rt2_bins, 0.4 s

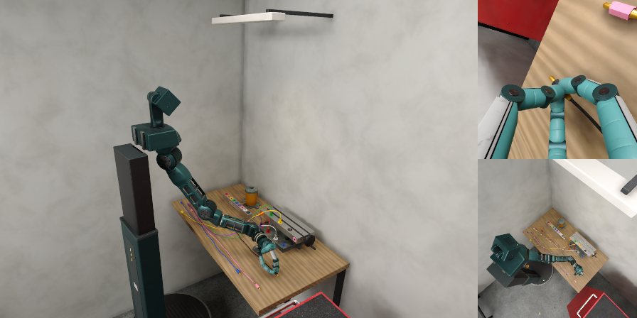R 324 -552 894, -14 -74 -65, 13 64 -76, 0, tips 0 1 144, 9 5 150, -10 6 150. Base. Camera -559 -1320 1940, 59 71 -37, 77 -64 2

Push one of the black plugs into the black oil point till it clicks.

0 154 139 162 158 83 90 184 128 128 128 128 128 128 128 128 128 128 128 128
